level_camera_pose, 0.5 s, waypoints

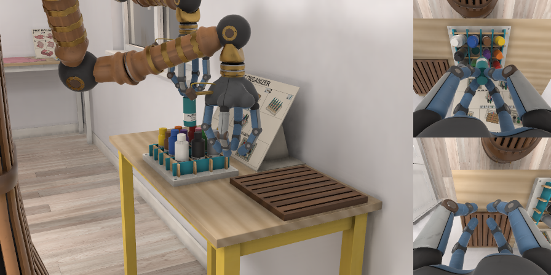R 61 353 1154, -1 100 0, 34 0 94, 37, tips 0 -28 179, 28 0 179, 0 28 179, -28 0 179. L -56 278 1520, 0 100 1, -94 0 33, 20, tips 0 19 178, 19 1 178, 0 -20 178, -20 0 178. Base. Camera 1351, 0 27 96, 100 0 0
R515588538499600500534500594037t500500500i500500500m500500500r500500500 L486569630500600501406500533020t500500500i500500500m500500500r500500500 B500500500

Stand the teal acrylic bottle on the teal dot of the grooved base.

Rt500499500 L487586622500600500406500533005t500488494i482500489m501518490r518500490
